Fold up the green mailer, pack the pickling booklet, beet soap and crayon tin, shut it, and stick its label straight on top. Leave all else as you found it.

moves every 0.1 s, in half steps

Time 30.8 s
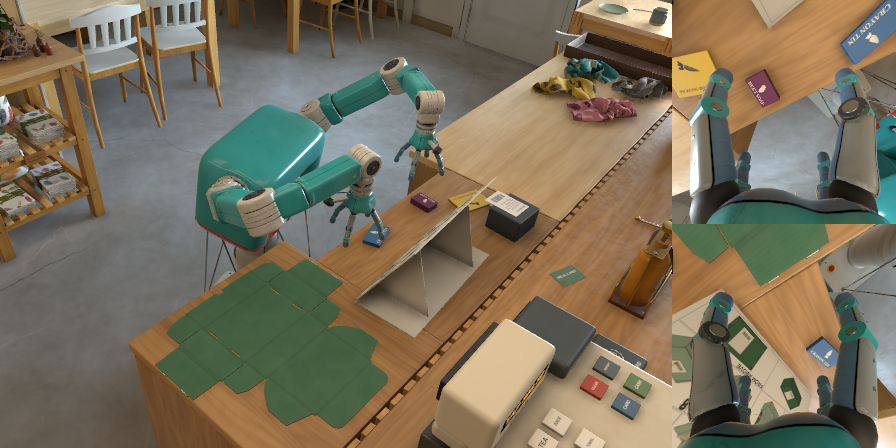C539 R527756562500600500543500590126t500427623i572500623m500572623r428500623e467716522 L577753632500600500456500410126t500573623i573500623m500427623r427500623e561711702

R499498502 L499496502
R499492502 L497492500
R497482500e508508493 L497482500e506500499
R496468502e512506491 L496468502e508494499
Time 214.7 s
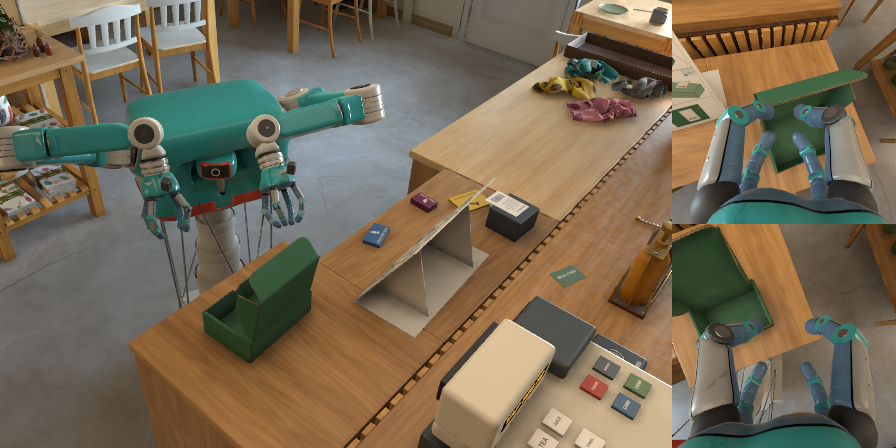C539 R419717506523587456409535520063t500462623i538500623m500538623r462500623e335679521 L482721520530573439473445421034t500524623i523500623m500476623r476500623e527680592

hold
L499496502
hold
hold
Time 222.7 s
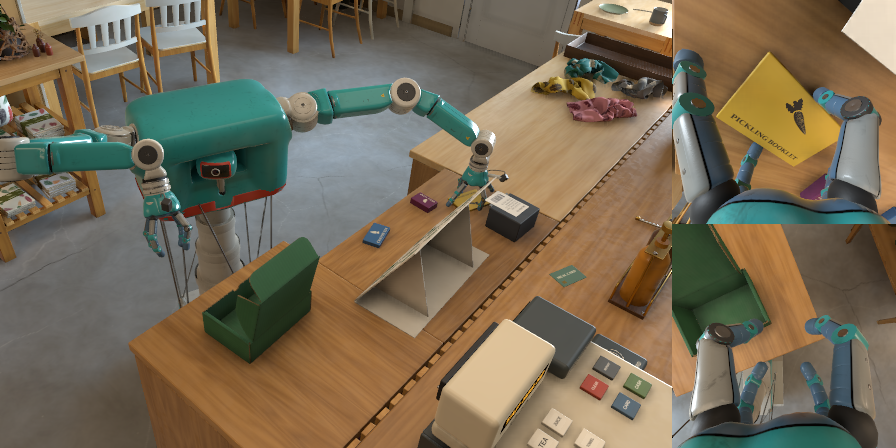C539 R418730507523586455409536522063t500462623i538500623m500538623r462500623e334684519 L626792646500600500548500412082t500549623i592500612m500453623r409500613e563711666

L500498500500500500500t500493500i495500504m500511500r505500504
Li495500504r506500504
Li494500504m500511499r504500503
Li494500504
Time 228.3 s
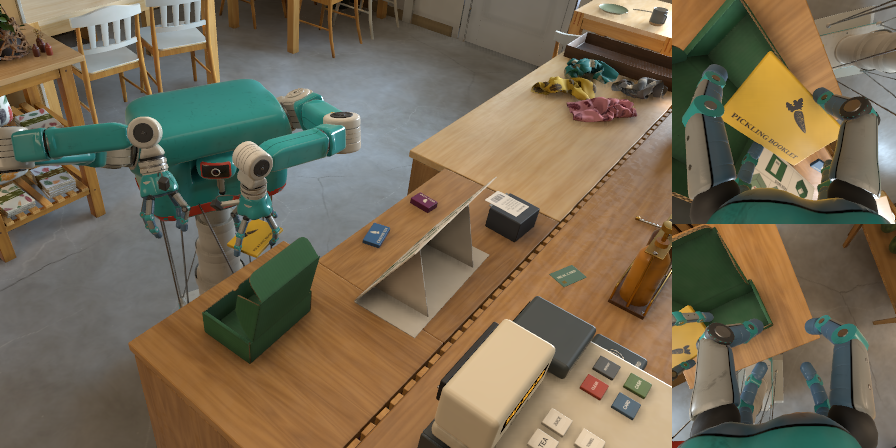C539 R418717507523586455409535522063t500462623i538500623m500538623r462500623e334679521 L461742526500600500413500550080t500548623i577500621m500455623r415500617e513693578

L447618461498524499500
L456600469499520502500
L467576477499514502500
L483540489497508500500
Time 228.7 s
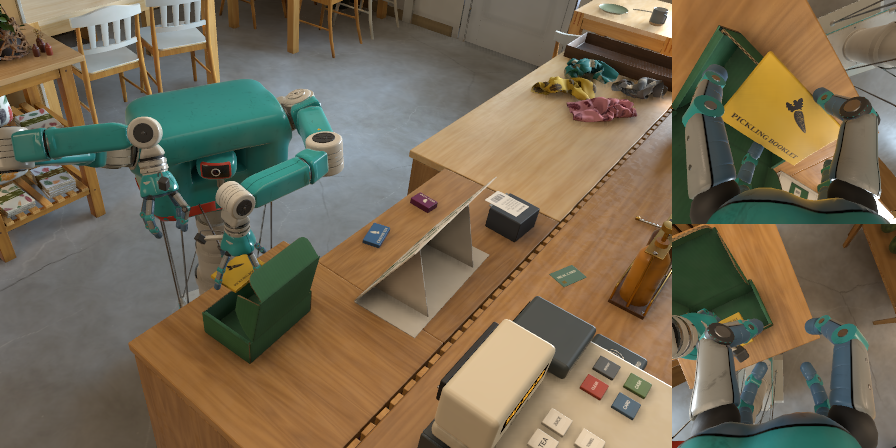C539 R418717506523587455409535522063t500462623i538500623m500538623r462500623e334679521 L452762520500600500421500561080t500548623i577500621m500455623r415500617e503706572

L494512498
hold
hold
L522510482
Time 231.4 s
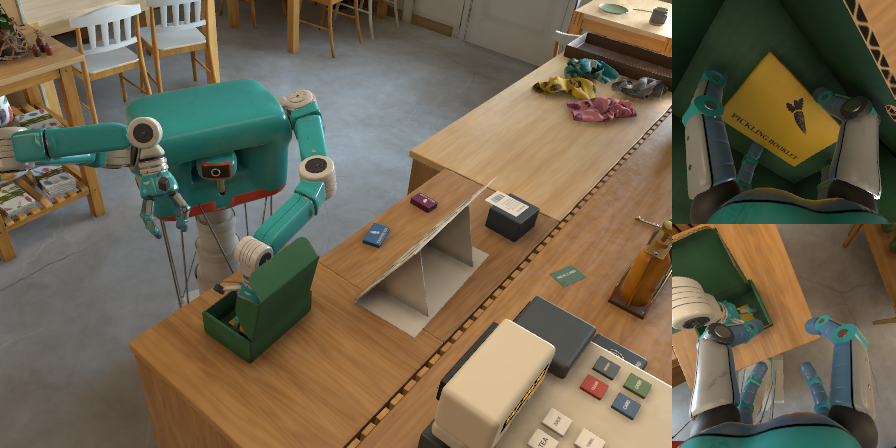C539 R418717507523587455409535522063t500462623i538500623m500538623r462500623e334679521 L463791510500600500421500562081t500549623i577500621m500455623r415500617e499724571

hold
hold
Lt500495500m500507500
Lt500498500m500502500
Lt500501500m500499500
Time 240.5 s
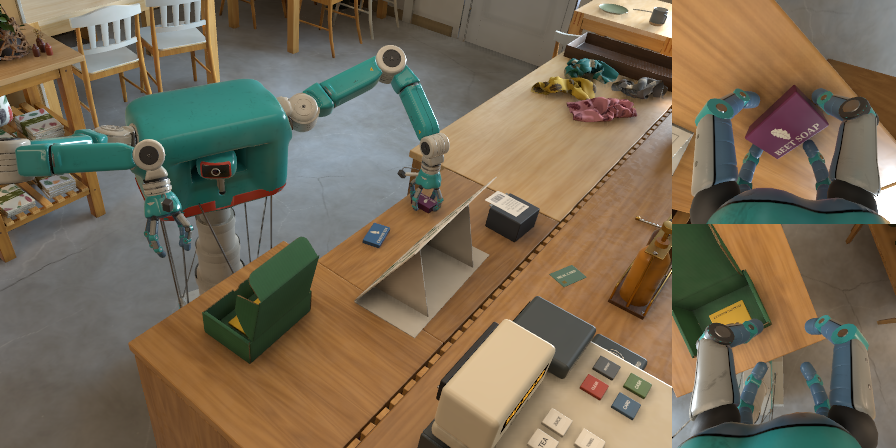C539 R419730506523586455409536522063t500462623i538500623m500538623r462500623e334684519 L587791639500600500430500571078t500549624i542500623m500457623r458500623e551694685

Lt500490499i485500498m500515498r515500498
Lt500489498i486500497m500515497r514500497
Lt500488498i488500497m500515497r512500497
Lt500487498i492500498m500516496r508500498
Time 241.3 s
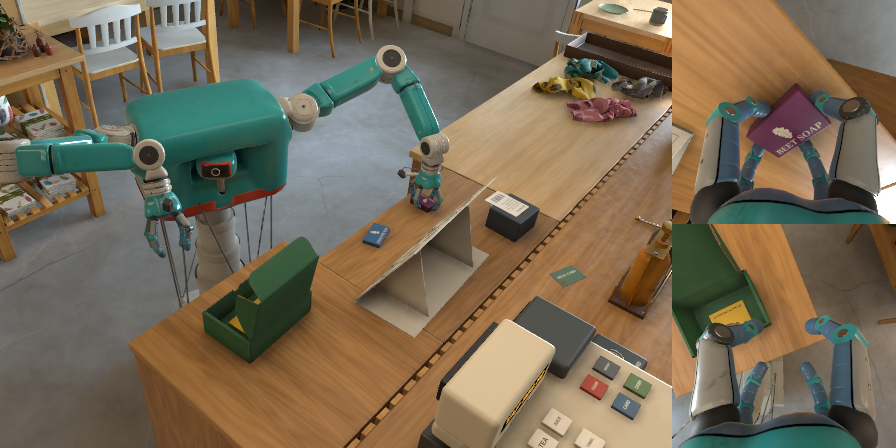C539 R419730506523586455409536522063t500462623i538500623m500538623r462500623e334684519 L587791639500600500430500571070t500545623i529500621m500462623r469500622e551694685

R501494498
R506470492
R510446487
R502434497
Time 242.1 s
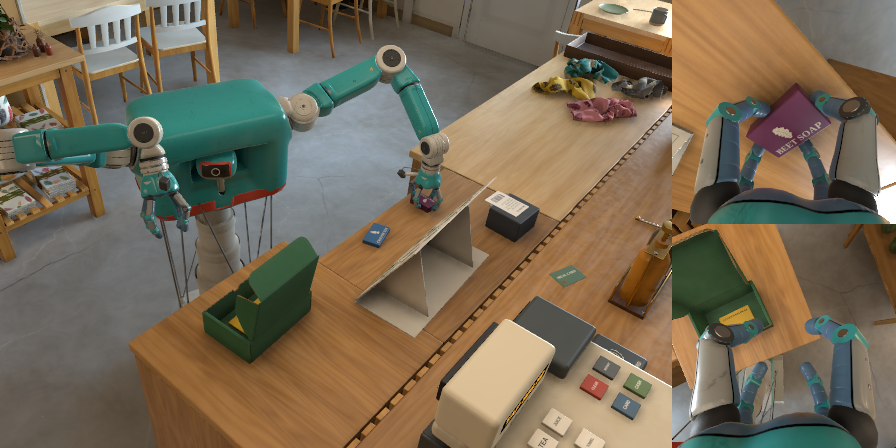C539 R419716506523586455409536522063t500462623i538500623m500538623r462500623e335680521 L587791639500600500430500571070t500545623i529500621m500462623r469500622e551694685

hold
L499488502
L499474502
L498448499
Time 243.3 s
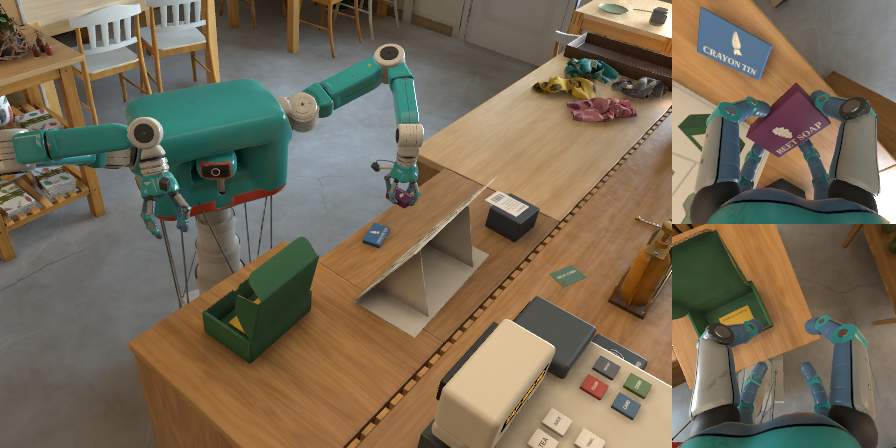C539 R419716506523586455409535522063t500462623i538500623m500538623r462500623e335680520 L560769612500600500428500569070t500545623i529500621m500462623r469500622e553694682

L396470402e544532410
Re499494504 L398470403500496500500e540530392
L397466405500496500500
L393468410499496502500
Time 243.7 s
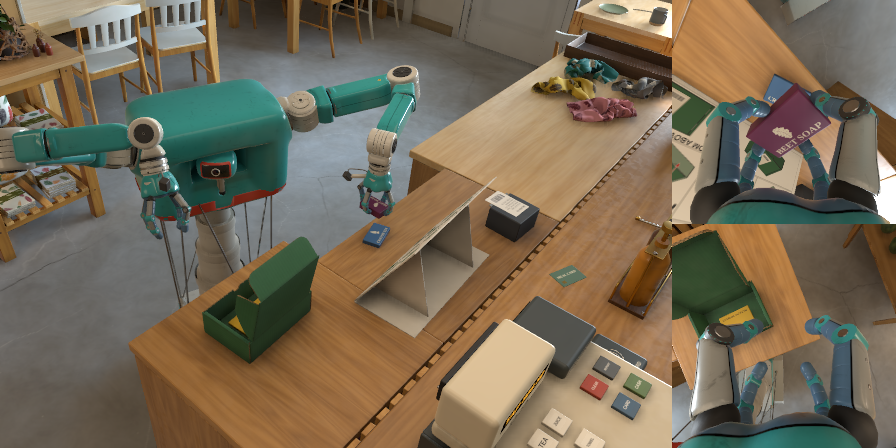C539 R419716506523586455409536522063t500462623i538500623m500538623r462500623e335679521 L539763591501600501426500568070t500545623i529500621m500462623r469500622e562701659

L390468410499496502500
L391468413e489508357
L391468413500498500500e471500354
L389468414500496500500e458494361
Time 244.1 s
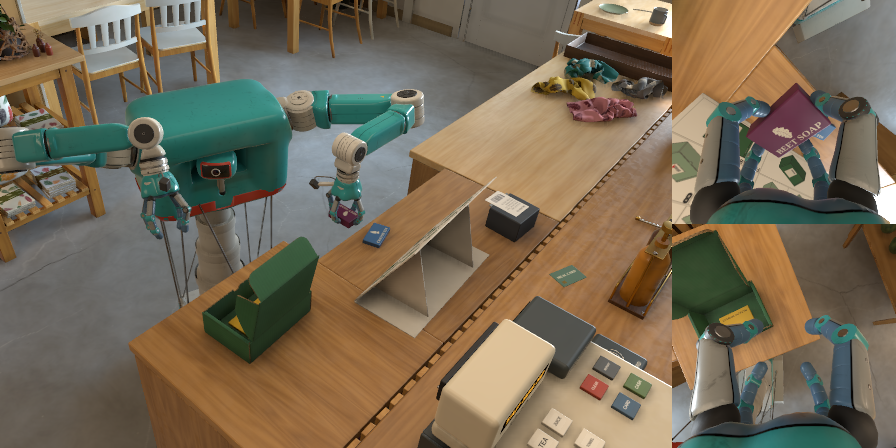C539 R419716506523586455409535522063t500462623i538500623m500538623r462500623e335679521 L516756572501600501425500566070t500545623i529500621m500462623r469500622e561703628

L388468413499496502500
L388468413
L389468414499498502500
L389470414
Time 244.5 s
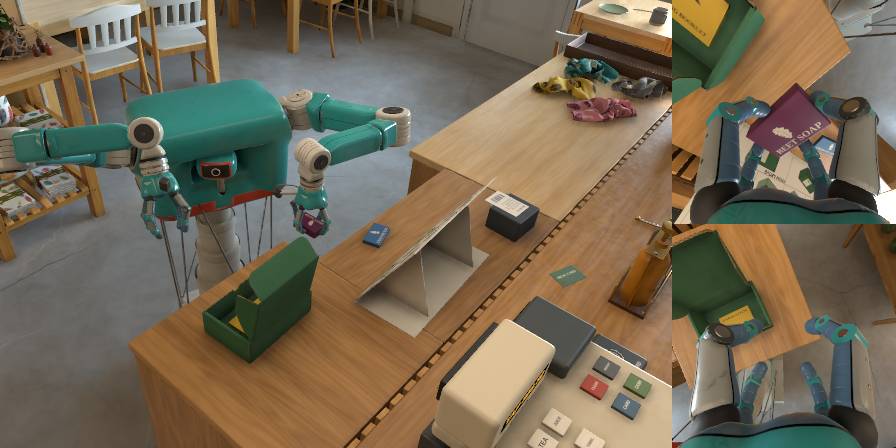C539 R419716506523586455409535522063t500462623i538500623m500538623r462500623e335679521 L492750552500600501423499564070t500545623i529500621m500462623r469500622e546701600

L391478416498496499500
L394500415
L400522417499498502500
L404546421499498502500
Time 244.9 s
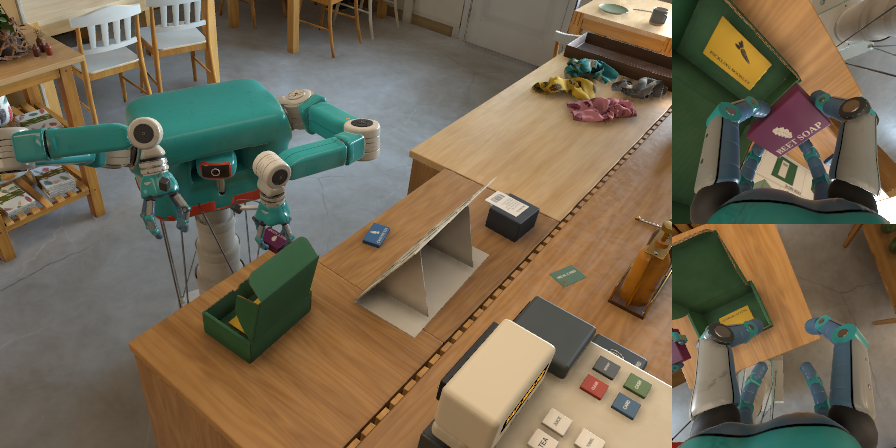C539 R419716506523586455409535522063t500462623i538500623m500538623r462500623e335679521 L470750534500600501422499562070t500545623i529500621m500462623r469500622e524701581

L409560422
L422556434497498500500
L442544450
L471522475
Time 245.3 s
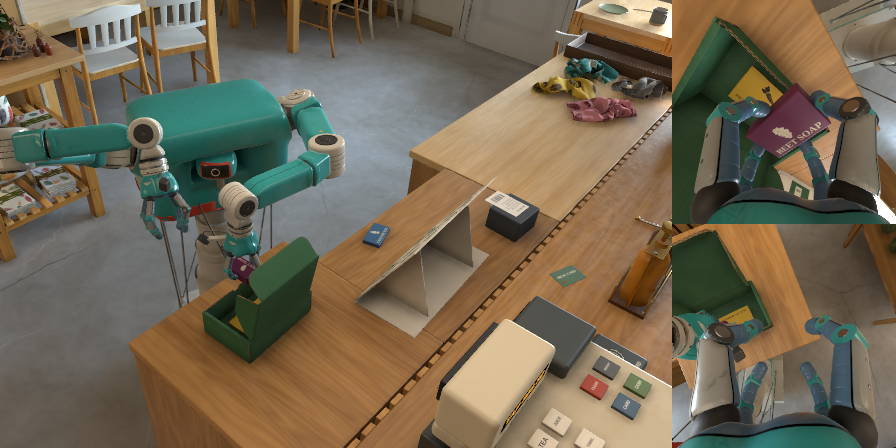C539 R419716506523586455409535522063t500462623i538500623m500538623r462500623e335679521 L453762519500600501421500561070t500545623i529500621m500462623r469500622e503708572

L492506491
hold
hold
L519510485
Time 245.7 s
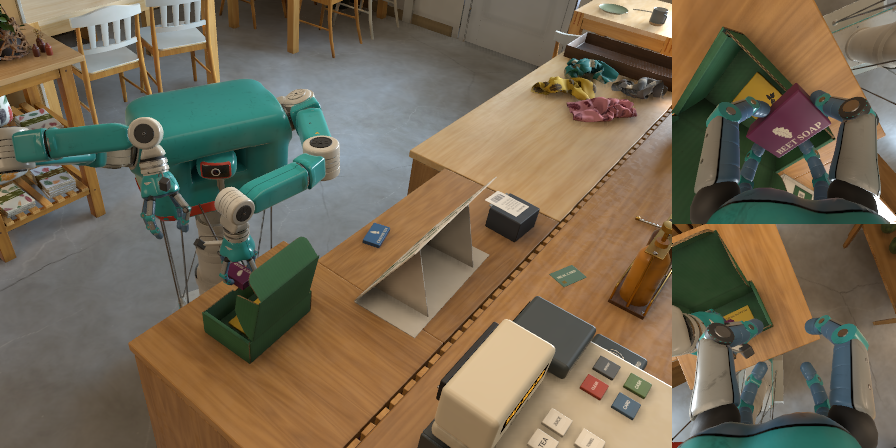C539 R419716506523586455409535522063t500462623i538500623m500538623r462500623e335679521 L452763518500600500421500561070t500545623i529500621m500462623r469500622e501709572

L540522468
L548536461
L541546466
L528560476t500488499m500516496r508499498
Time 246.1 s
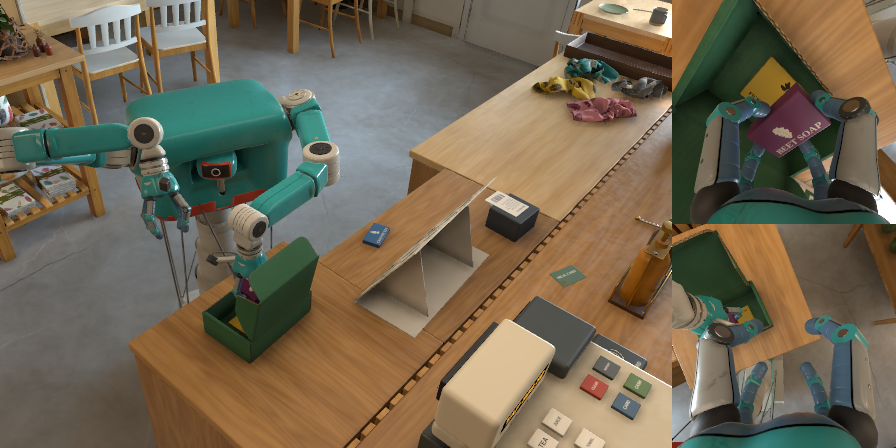C539 R419716506523586455409535522063t500462623i538500623m500538623r462500623e335679521 L461771511500600500421500561070t500545623i529500621m500462623r469500622e501714571

L517568488
L508564496
L503550500
L499528502
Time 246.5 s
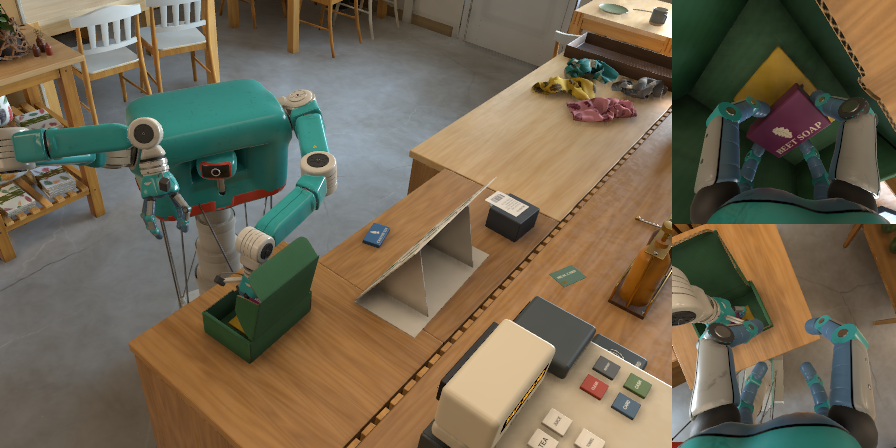C539 R419716506523587455409535522063t500462623i538500623m500538623r462500623e335679521 L464784509500600500421500561070t500545623i529500621m500462623r469500622e500721571

hold
hold
hold
hold
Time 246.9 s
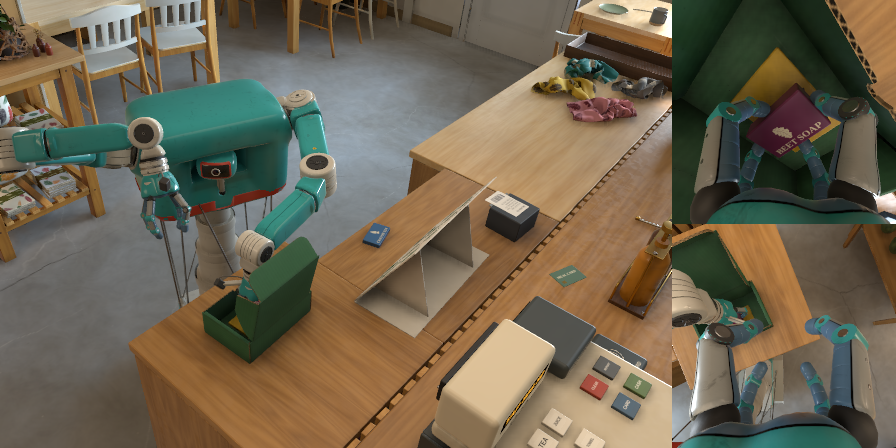C539 R419716506523586455409535522063t500462623i538500623m500538623r462500623e335679521 L464786509500600500421500561070t500545623i529500621m500462623r469500622e500722571

hold
L500500500
L500506500
L499508502
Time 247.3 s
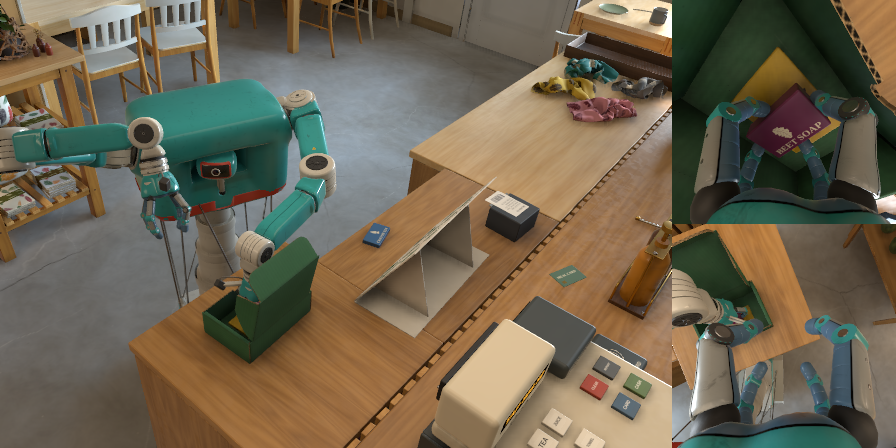C539 R419716506523586455409535522063t500462623i538500623m500538623r462500623e335679521 L464787509500600500421500561070t500545623i529500621m500462623r469500622e499723571

L500508503
L500508503
L499506502
L499496502
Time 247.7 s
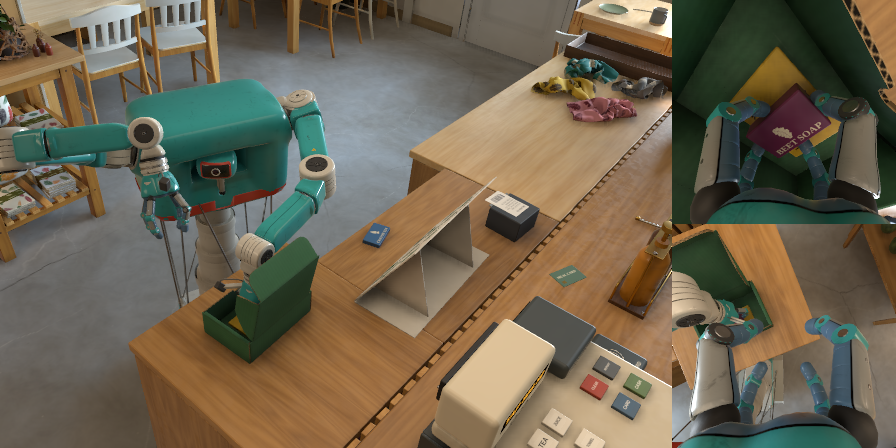C539 R419716506523586455409535522063t500462623i538500623m500538623r462500623e335679521 L464788509500600500421500561070t500545623i529500621m500462623r469500622e499724571

hold
hold
hold
hold
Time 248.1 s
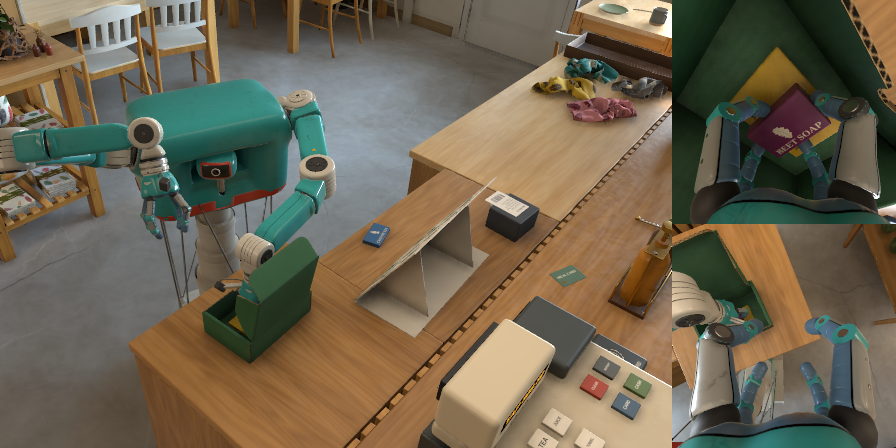C539 R419716506523586455409535522063t500462623i538500623m500538623r462500623e335679521 L464788509500600500421500561070t500545623i529500621m500462623r469500622e499723571

hold
Lt500491499i496499499m500512497r506499498
Lt500497500i499500500m500504500r502500500
Lt500501500i501500500m500499500r499500500
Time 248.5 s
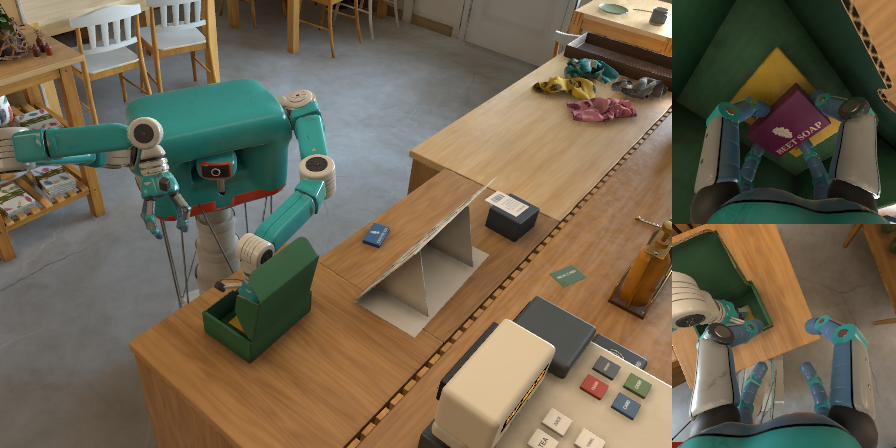C539 R419716506523586455409535522063t500462623i538500623m500538623r462500623e335679521 L464788509500600500421500561071t500545623i529500621m500461623r469500622e499723571

Lt500502500i502500500m500498500r498500500
Lt500503500i503500500m500497500r497500500
Lt500504500i504500500m500496500r496500500
Lt500507500i516500501m500492500r485500501
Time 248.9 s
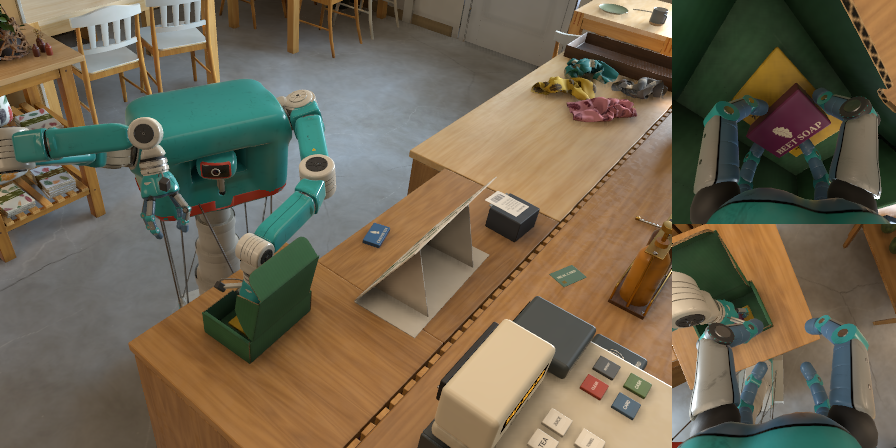C539 R419716506523586455409535522063t500462623i538500623m500538623r462500623e335679521 L464788509500600500421500561077t500549623i532500622m500458623r466500622e499723571

Lt500503500
Lt500499500i513500501r488500501
Lt500496500
hold
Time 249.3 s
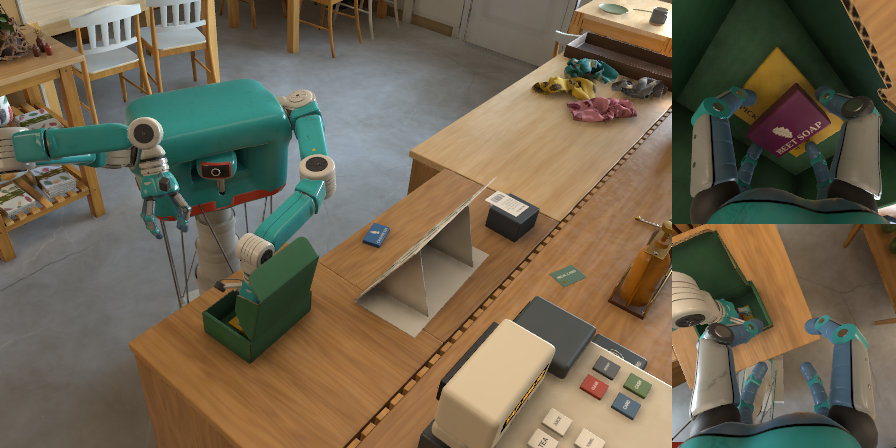C539 R419716506523586455409535522063t500462623i538500623m500538623r462500623e335679521 L464788509500600500421500561085t500550623i547500623m500452623r453500623e499723571

Li502500500
hold
hold
R505524494 L499464502
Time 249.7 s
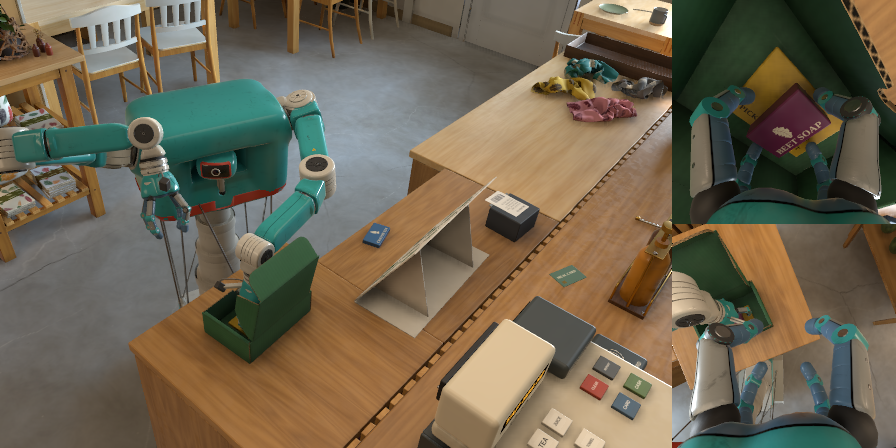C539 R419716506523586455409535522063t500462623i538500623m500538623r462500623e335679521 L464788509500600500421500561084t500549623i548500623m500452623r452500623e499723571

R509552489 L499430502
R503564500 L495412504
R493558512 L485412513
R492534514 L464418533
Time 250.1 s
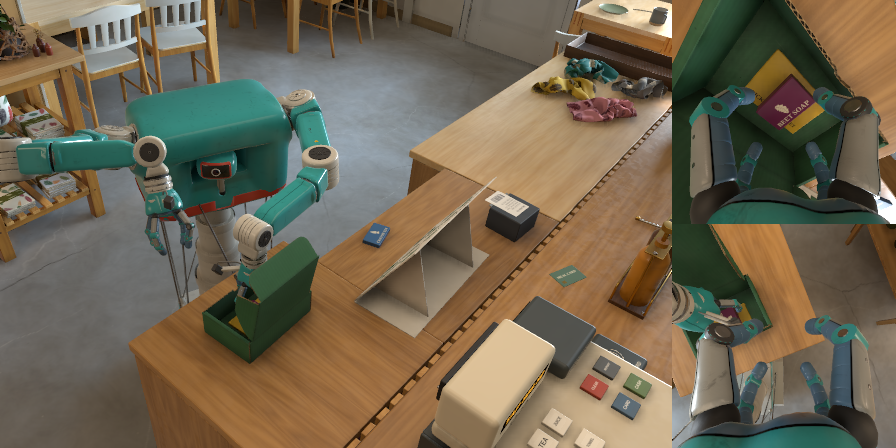C539 R419729505523587455409535522063t500462623i538500623m500538623r462500623e335684518 L463772510500600500421500561084t500549623i548500623m500452623r452500623e501714571

L450428552t500504500i505500500m500496500r495500500
L475420559501504498500t500509500i510500500m500490500r490500500
L513404558500508500500m500491500
L544392557502510501500i506500500
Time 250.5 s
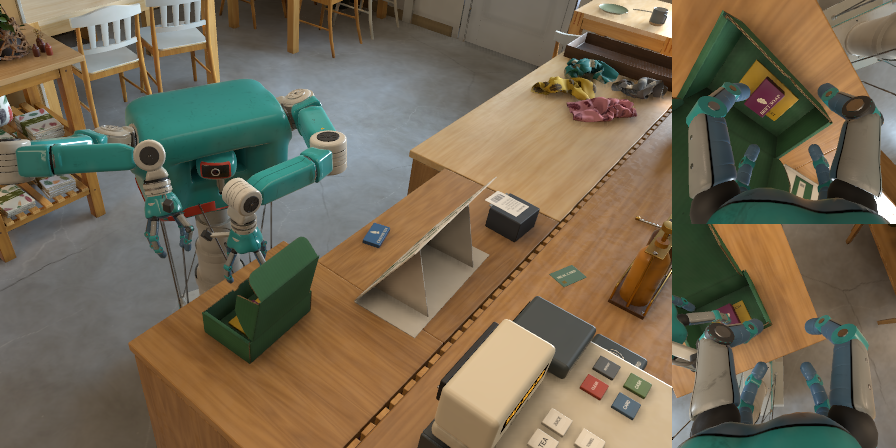C539 R419730506523586455409536522063t500462623i538500623m500538623r462500623e335684518 L458755521500600500423501563098t500556624i556500623m500445623r444500624e508704574

L560386559502510501500
R499498502 L568388560500512500500
L573406562501514498500
L586448572503516500500e586468562
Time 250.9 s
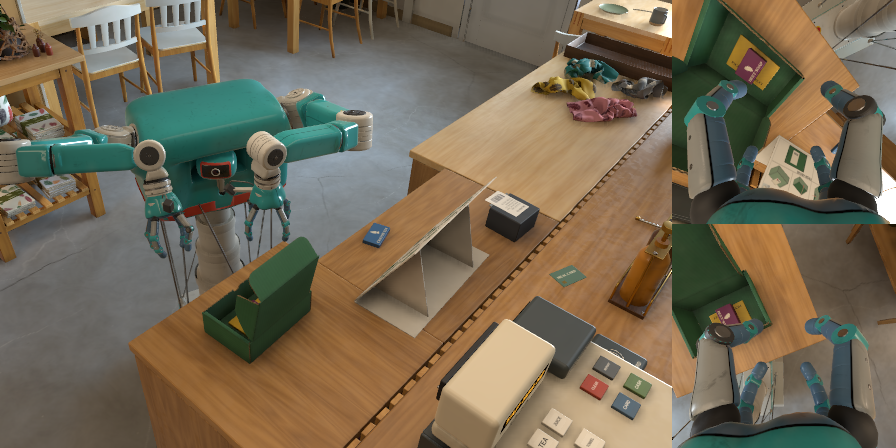C539 R419731506523586455409536522063t500462623i538500623m500538623r462500623e335684518 L472732533500600499429501570102t500557623i558500623m500442623r442500623e523692583

L596496582503516500500e601488576
L602532587502516501500e606510585
L602548587500516500500
L601556586501518498500
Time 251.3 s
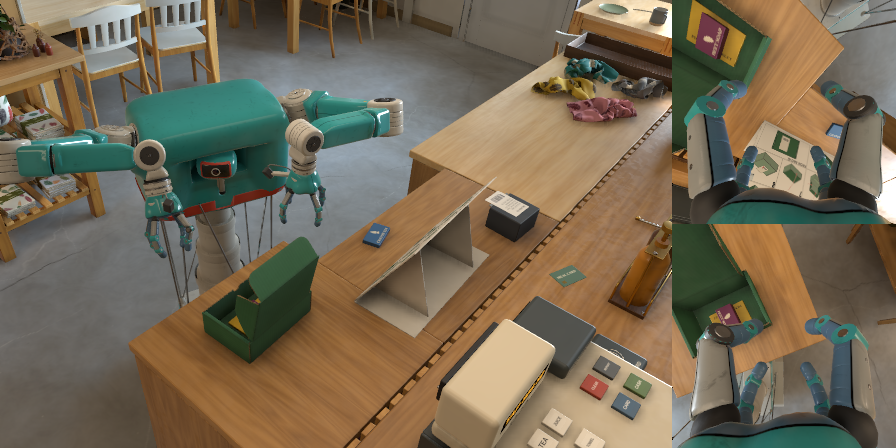C539 R419730506523586455409536522063t500462623i538500623m500538623r462500623e335684518 L493737551500600499438500578102t500557623i558500623m500442623r442500623e545693602

L601556586503518500500
L599556584503516500500
L601556586501516498500
L601556586500518500500
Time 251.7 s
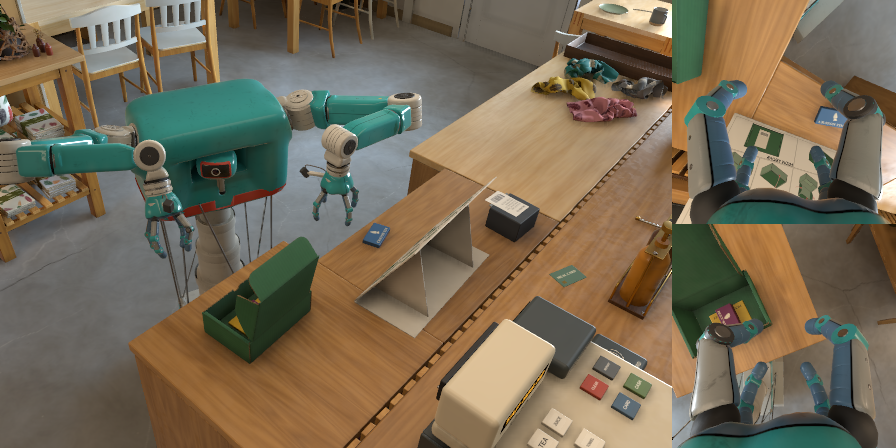C539 R419731506523587456409536522063t500462623i538500623m500538623r462500623e335684518 L514750570500600500448500586102t500557623i558500623m500442623r442500623e560701626

L598554586500518500500
L599554584501516498500
L598554583501516498500
L585548573500516500500
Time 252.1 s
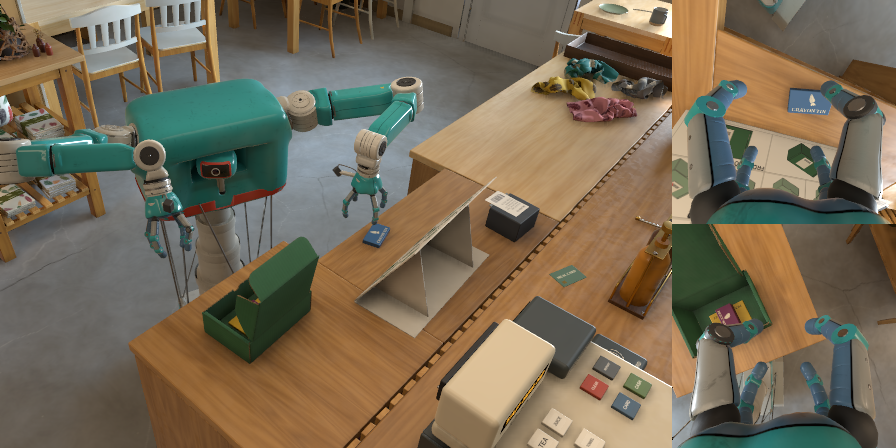C539 R419730506523587456409536522063t500462623i538500623m500538623r462500623e335684518 L536762588500600500459500591102t500557623i558500623m500442623r442500623e563703655

L568536560500512500500
L540520533501506498500
L516506512501502498500
L502498501
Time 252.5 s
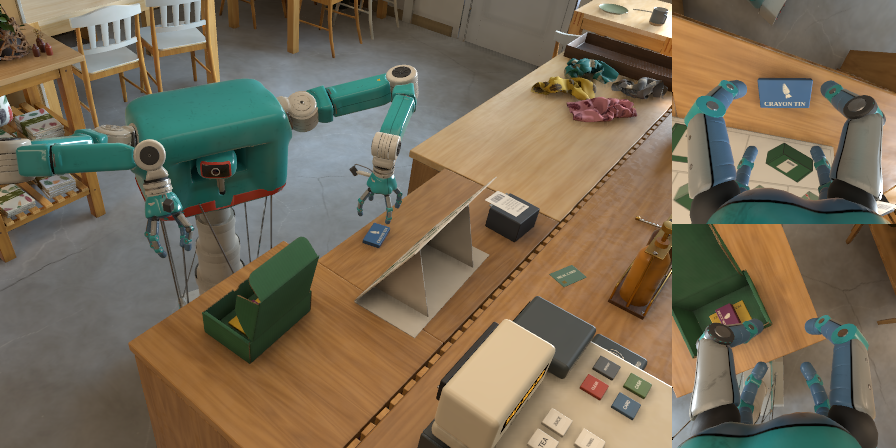C539 R419730506523586455409536522063t500462623i538500623m500538623r462500623e335684518 L545768597500600500465500594102t500557623i558500623m500442623r442500623e561701666

hold
hold
hold
L499532502
L499566502499502502500
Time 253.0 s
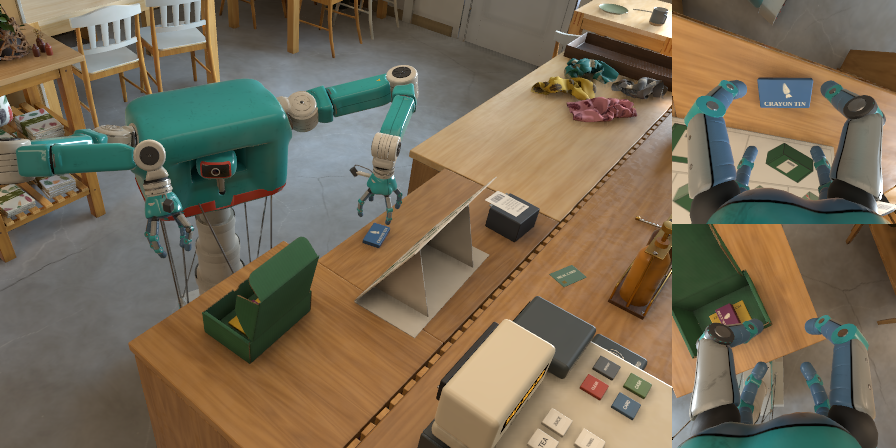C539 R419730506523586455409536522063t500462623i538500623m500538623r462500623e335684518 L545770597501600500465500594102t500557623i558500623m500442623r442500623e561702666

L502584501
L502584501500502500500
L499576502
L500560500
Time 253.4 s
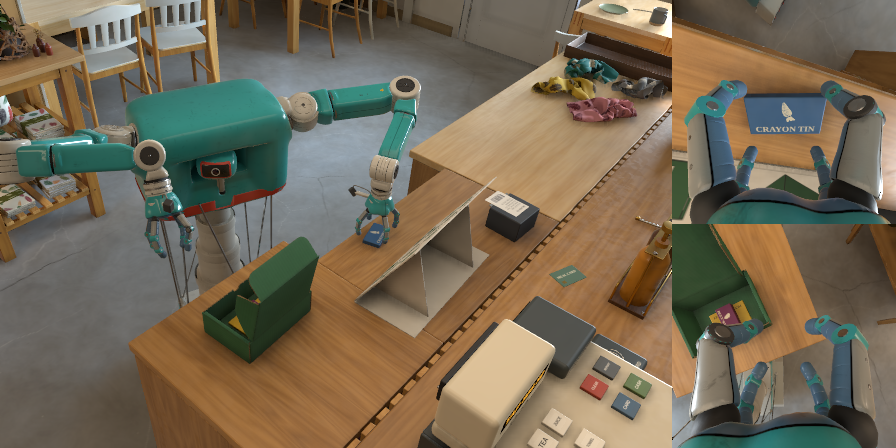C539 R419731506523586455409536522063t500462623i538500623m500538623r462500623e335684518 L545788597500600500466500594102t500557623i558500623m500442623r442500623e563710663

L500532500
L499508502
L500500503
hold
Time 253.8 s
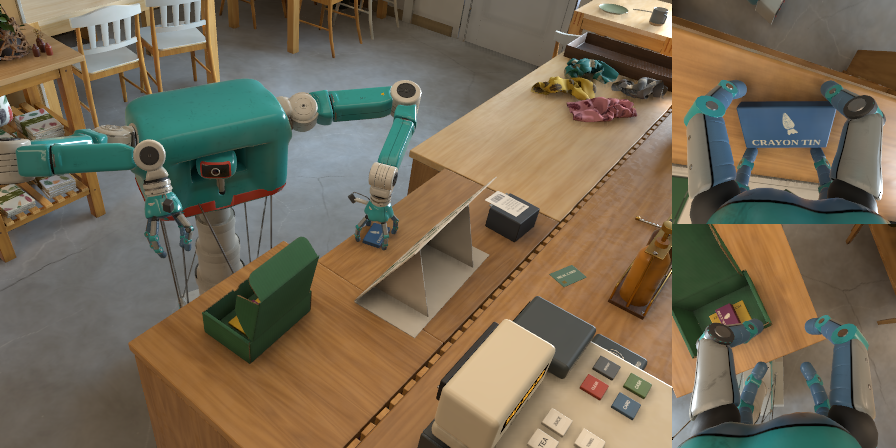C539 R419730506523586455409536522063t500462623i538500623m500538623r462500623e335684518 L545792597500600500466500594102t500557623i558500623m500442623r442500623e564712662

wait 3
L499498502
Lt500494500i495500501m500504500r503500500
Lt500487500i487500500m500512500r511500500
hold
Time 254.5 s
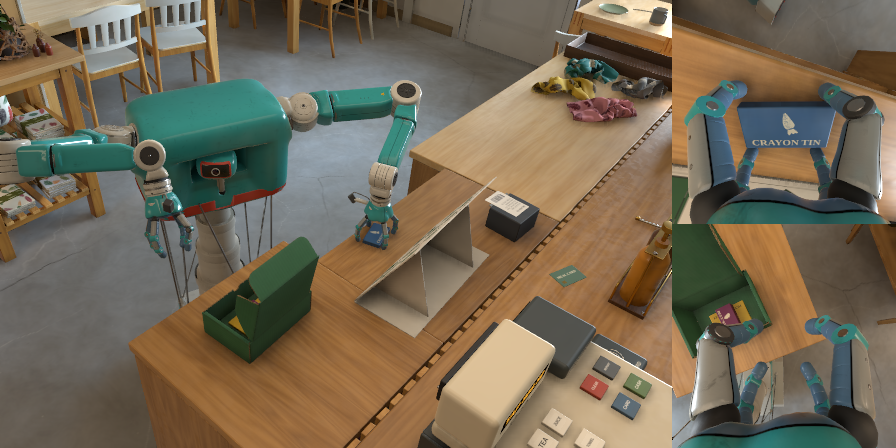C539 R419731506523586455409536522063t500462623i538500623m500538623r462500623e335684518 L545792597500600500466500594093t500552624i556500623m500446623r445500623e564712662

Li488500500m500512500r511500500
Li495500500m500505500r505500500
Lt500507500i495500500m500501500r505500500
Lt500506500m500504500r503500500
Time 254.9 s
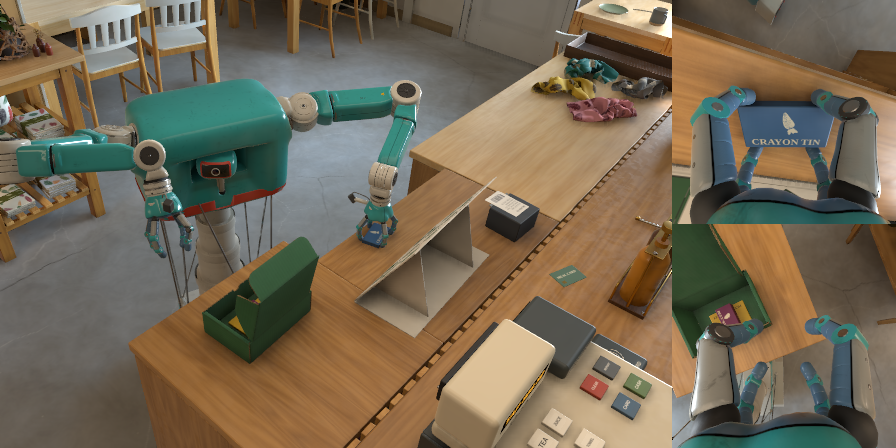C539 R419730506523586455409536522063t500462623i538500623m500538623r462500623e335684518 L545792597500600500466500594080t500547624i547500623m500453623r452500623e564712662

Lt500501499i490500499m500510499r509500499
Lt500494500i486500499m500514499r512500499
Lt500494500
hold
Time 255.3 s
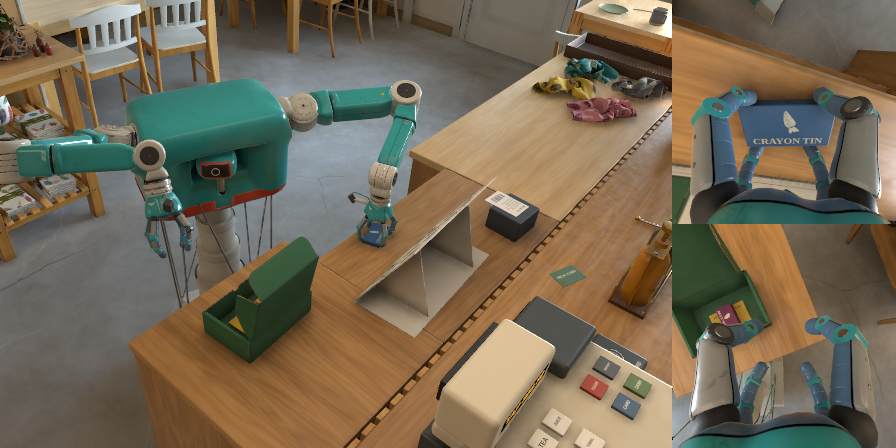C539 R419730506523586455409536522063t500462623i538500623m500538623r462500623e335684518 L545792597500600500466500594080t500549623i546500623m500456623r457500623e564712662

hold
L500488503
L500474503
L498444499
L489420491
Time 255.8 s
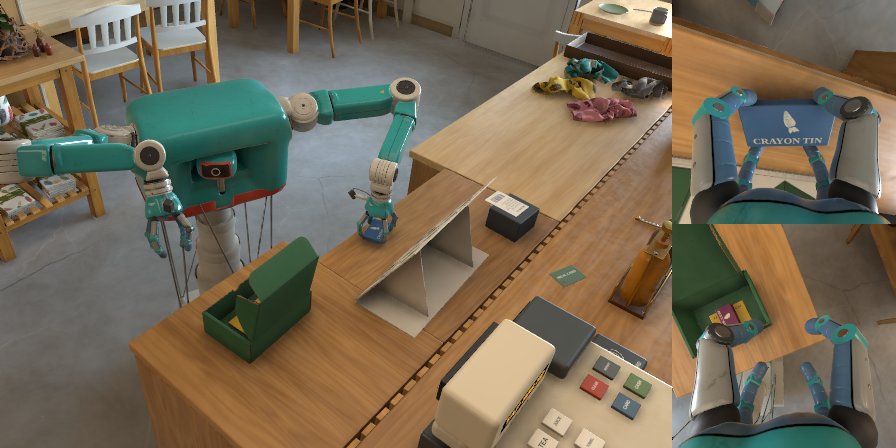C539 R419731506523586455409535522063t500462623i538500623m500538623r462500623e335684518 L545787597500600500466500594079t500549623i546500623m500456623r457500623e563709663

L464414472500502500500
L437420451500504500500
L414422431500506500500
L403424420500506500500
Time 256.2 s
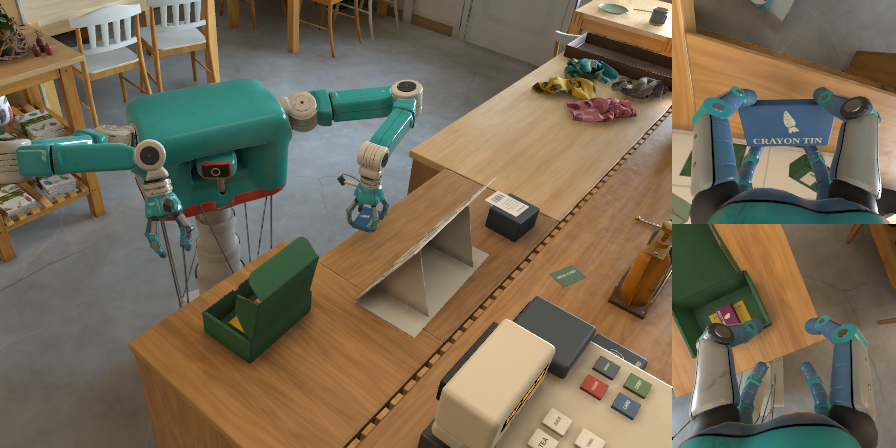C539 R419730506523586455409535522063t500462623i538500623m500538623r462500623e335684518 L533769587500600500469500595079t500549623i546500623m500456623r457500623e564708652

L398426419500506500500m501511498e490498369
L397426418500508500500m501511498e474486361
L398426419500508500500m501511499e460478365
L397424418499506502500m501511499
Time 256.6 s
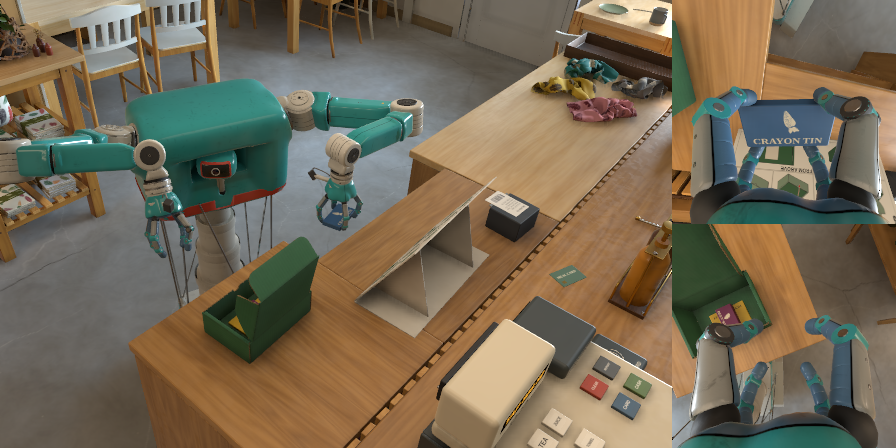C539 R419730506523586455409536522063t500462623i538500623m500538623r462500623e335684518 L512754568500600500474500597079t500549623i546500623m500456623r457500623e559706623

L397426420499506502500m501511499
L397426420500508500500m501511499
L397426420500508500500m501511499
L399430422500506500500m501511499e402440417
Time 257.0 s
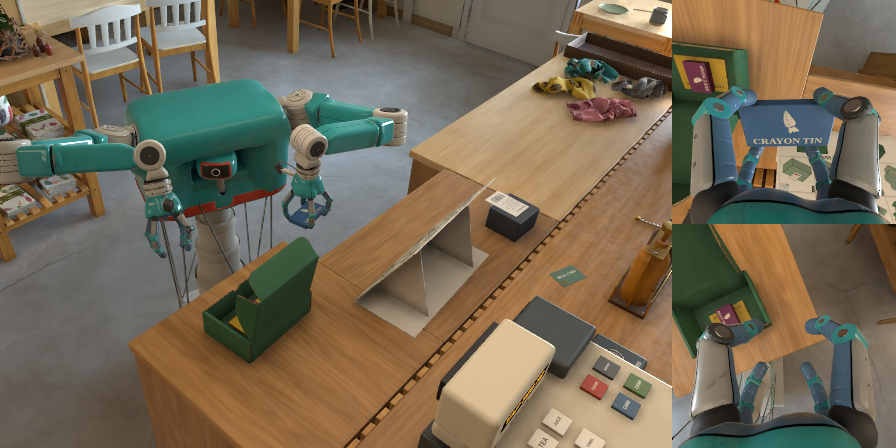C539 R419730506523586455409535522063t500462623i538500623m500538623r462500623e335685518 L490738550500600501479499598079t500549623i546500623m500456623r457500623e543699597

L403454423497506500500m501511499e401444431
L406484425497506500500m501511499
L414536431499506502500m501511499
L421578436500506500500m501511499
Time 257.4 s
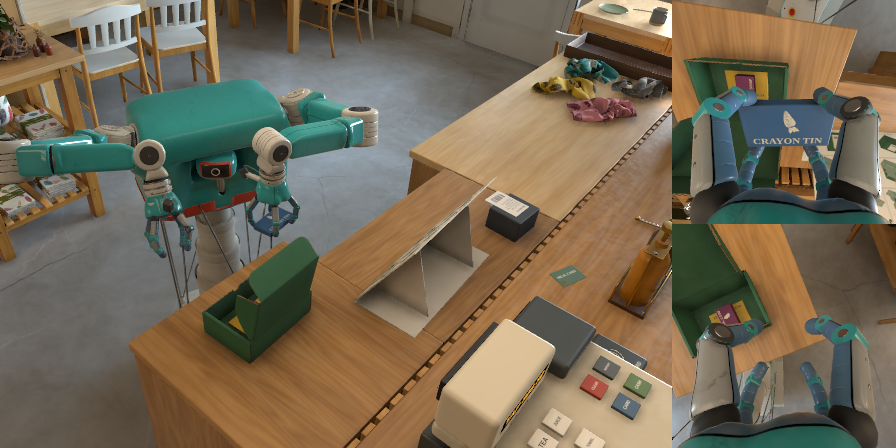C539 R419730506523586455409536522063t500462623i538500623m500538623r462500623e335684518 L470736534500600501483499599079t500549623i546500623m500456623r457500623e523693583

L424602438498506499500m502511499
L427606441497506500500m502511499
L438594449m502511499
L454574462499504502500m502511499
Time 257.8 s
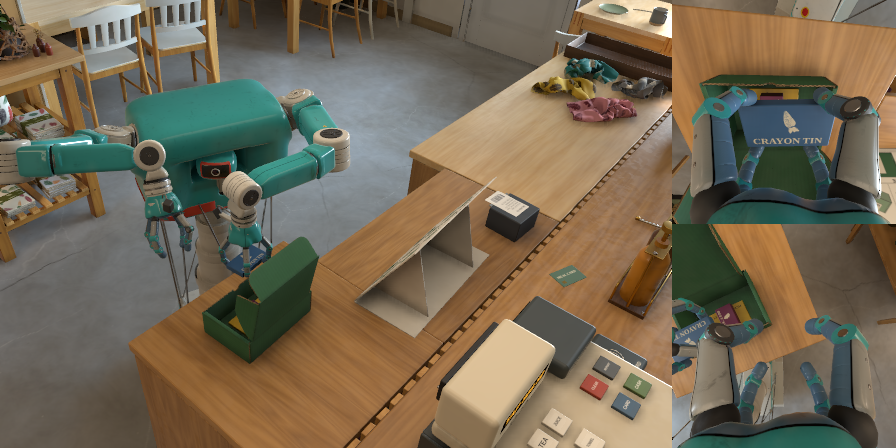C539 R419731506523586455409535522063t500462623i538500623m500538623r462500623e335684518 L455757521500600501487499599079t500549623i546500623m500456623r457500623e506705573

L473542479i487499499m502511499r508499499
Li487499499m502511499r508499499
L500498500498500499500i487499499m502511499r508499499
Li487499499m502511499
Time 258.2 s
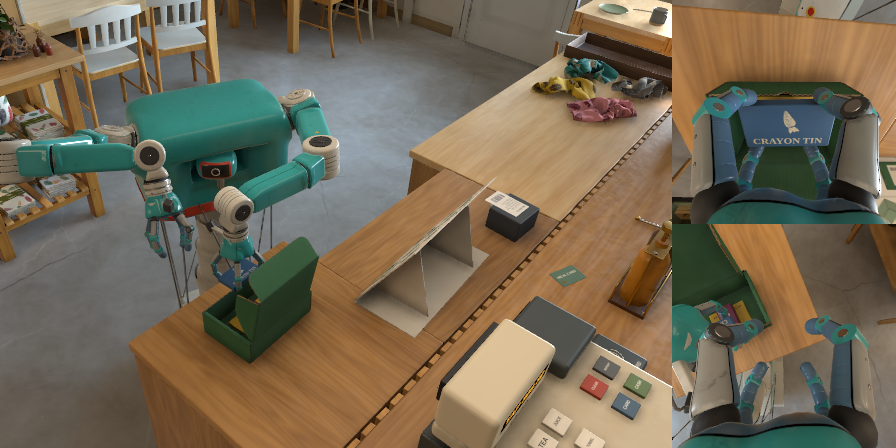C539 R419730506523586455409535522063t500462623i538500623m500538623r462500623e335684518 L452763518500600501488499599079t500549623i546500623m500456623r457500623e501708572

Li487499499m502511499
L503498500i487499499m502511499
L517506488i487499499m502511499
L535518474i487499499m502511499
